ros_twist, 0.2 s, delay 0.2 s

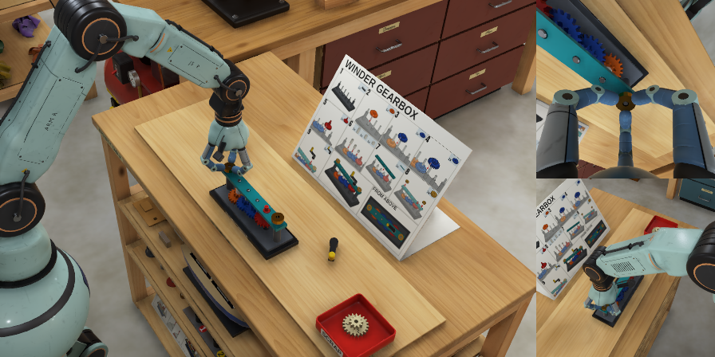R 462 -74 95, -1 0 -100, -11 99 0, 22, tips 0 -19 131, 16 8 131, -17 10 131. Base. Camera -289 -1022 1222, 49 53 -69, 75 -66 2

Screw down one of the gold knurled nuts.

twist: {linear: {x: 0.000, y: 0.002, z: -0.005}, angular: {x: 0.00, y: 0.00, z: -2.24}}
gripper: {position: 0.007}
thumb: {thumb_x: 0.000, thumb_y: 0.005, thumb_z: -0.001}
index: {index_x: -0.006, index_y: -0.002, index_z: -0.003}
middle: {middle_x: 0.012, middle_y: -0.009, middle_z: -0.001}
cmd_vel: {linear: {x: 0.000, y: 0.000}, angular: {z: 0.00}}
